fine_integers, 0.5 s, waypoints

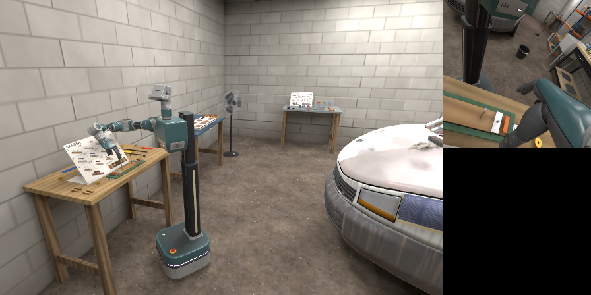R 407 -167 151, -12 -8 -99, -49 87 -1, 96, tips 15 -11 123, 23 104 125, 7 105 125, -10 40 66, -21 39 59. Base. Camera 595 1578 768, -50 -80 -33, -85 53 0
40693,-16733,15129,7610,-29091,712,9600,1471,-1142,12323,2349,10381,12497,657,10547,12520,-959,4000,6580,-2094,3947,5935,0,0,0

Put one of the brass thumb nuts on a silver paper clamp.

44710,-14303,13041,4296,-29901,884,6400,1471,358,12423,2343,8092,12532,649,8159,12520,-961,4000,6581,-2073,3949,5949,2,0,0
